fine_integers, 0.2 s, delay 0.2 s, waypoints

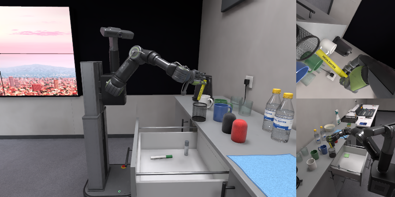R 597 -251 1075, 97 9 -24, -9 100 0, 13, tips 17 39 111, 25 68 113, 7 69 114, -11 64 112, -28 66 99. Camera 253 -1190 1208, 3 97 -23, 100 -3 0
59725,-25067,107457,-817,18104,642,1313,1708,3917,11141,2471,6838,11334,687,6861,11441,-1102,6403,11152,-2807,6574,9920

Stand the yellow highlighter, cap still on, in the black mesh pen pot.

59653,-25892,104011,-814,18188,626,0,1804,4777,10828,2442,6413,11262,662,6486,11319,-1100,6396,11153,-2795,6648,9918
